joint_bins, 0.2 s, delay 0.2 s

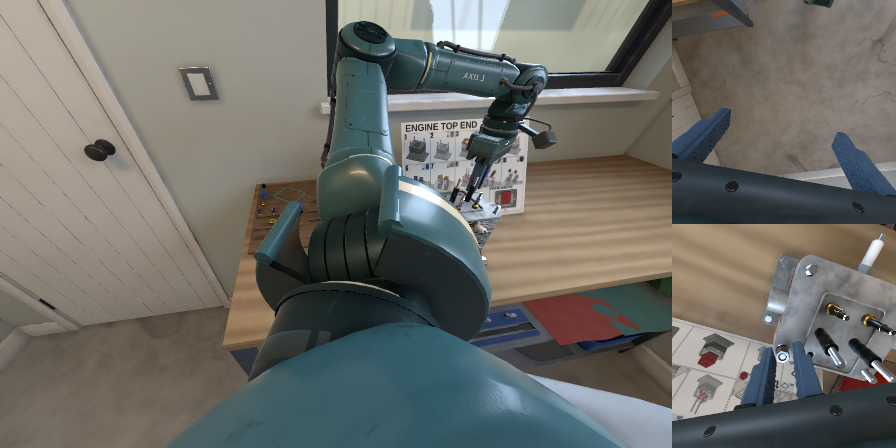R joints 152 61 41 89 -116 -82 -123, -176 -620 179, -1 1 -100, 61 79 0, 19. L joints 114 18 -99 80 -67 93 -119, 488 53 224, 0 0 -100, 0 100 0, 110. Torso joints 366. Base. Head -77 40. Camera 48 -83 453, 17 -75 -64, -98 -22 0

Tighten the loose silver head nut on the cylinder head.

128 128 128 128 128 128 128 0 128 128 128 128 128 128 128 255 128 128 128 128 128 128
